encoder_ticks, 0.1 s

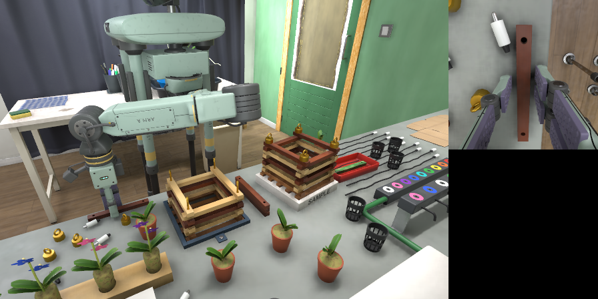R joints -10 104 87 121 77 85 -20, 480 -321 20, 0 0 -100, -100 2 0, 28. Torso joints 581. Base. Camera 1097 -297 471, -79 41 -46, 47 88 -1
1931,3228,3038,3427,2921,3018,1823,28,581,0,0,2048

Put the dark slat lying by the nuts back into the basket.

1931,3229,3039,3427,2921,3018,1823,9,581,0,0,2048
